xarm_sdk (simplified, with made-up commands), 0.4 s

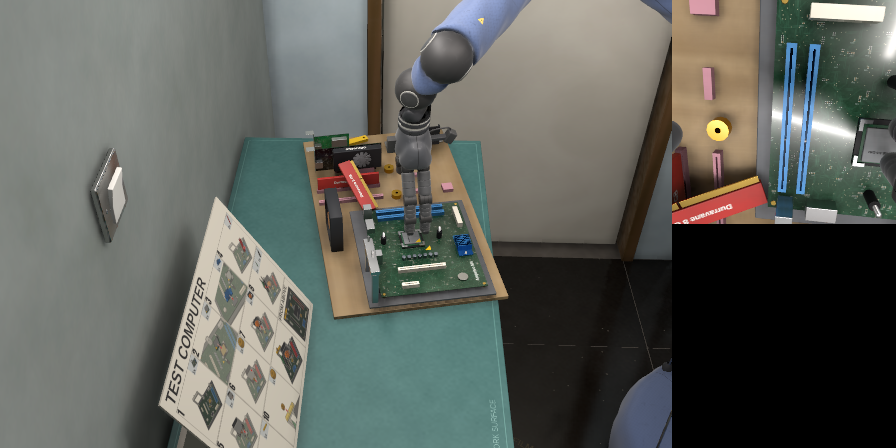R 823 -65 871, 2 -7 -100, -21 98 -7, 152, tips 0 -87 177, 15 87 179, -15 87 178. Base. Camera 830 1218 1939, 8 -74 -67, -100 -9 -3
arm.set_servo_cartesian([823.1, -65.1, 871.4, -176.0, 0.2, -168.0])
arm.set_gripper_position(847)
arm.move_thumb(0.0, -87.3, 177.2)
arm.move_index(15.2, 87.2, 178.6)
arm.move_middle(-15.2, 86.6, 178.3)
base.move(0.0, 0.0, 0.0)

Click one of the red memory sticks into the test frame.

arm.set_servo_cartesian([838.1, -72.6, 886.2, -175.6, 1.7, -178.6])
arm.set_gripper_position(669)
arm.move_thumb(0.0, -72.6, 177.1)
arm.move_index(15.2, 68.8, 178.7)
arm.move_middle(-15.2, 66.9, 178.4)
base.move(0.0, 0.1, 0.0)
